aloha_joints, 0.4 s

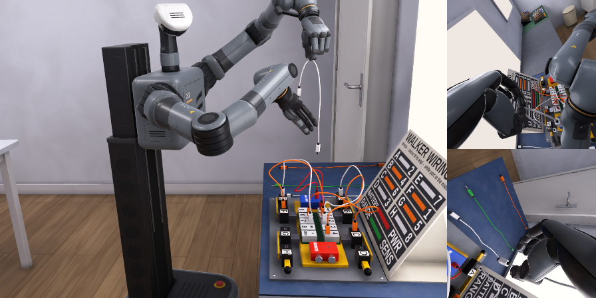R joints 63 55 -43 116 -112 69 144, 513 -11 259, 64 -15 -75, 2 98 -18, 31, tips 17 23 124, 26 70 124, 6 70 124, -15 70 121. L joints 116 60 -71 97 118 -69 11, 530 -18 483, 0 0 -100, -53 85 0, 0, tips 18 -39 108, 24 -50 109, 6 -45 63, -14 -43 56. Torso joints 558. Base. Camera 609 -1358 623, -26 92 -30, 97 26 -5
[2.019, 1.041, -1.236, 1.696, 2.053, -1.213, 0.194, 0.00, 0.018, -0.039, 0.108, 0.024, -0.050, 0.109, 0.006, -0.045, 0.063, -0.014, -0.043, 0.056, 1.102, 0.967, -0.759, 2.026, -1.953, 1.198, 2.521, 0.32, 0.017, 0.023, 0.124, 0.026, 0.070, 0.124, 0.006, 0.070, 0.124, -0.015, 0.070, 0.121, 0.558, 0.000, 0.000, 0.000]

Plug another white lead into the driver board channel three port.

[2.018, 1.040, -1.237, 1.694, 2.053, -1.213, 0.193, 0.00, 0.019, -0.050, 0.102, 0.023, -0.039, 0.102, 0.006, -0.044, 0.064, -0.013, -0.042, 0.057, 1.097, 0.946, -0.784, 2.006, -2.018, 1.202, 2.586, 0.32, 0.017, 0.022, 0.124, 0.026, 0.070, 0.124, 0.006, 0.070, 0.124, -0.015, 0.071, 0.121, 0.558, 0.000, 0.000, 0.000]
